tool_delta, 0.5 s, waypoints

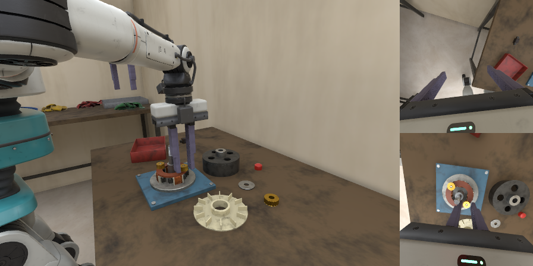R -52 232 483, 0 100 0, 89 0 45, 27. L -351 53 968, 0 100 0, 78 0 -63, 128. Base. Camera 292, -1 29 96, 100 5 0

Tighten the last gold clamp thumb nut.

R502504500500500386501 L500500500 B500500500
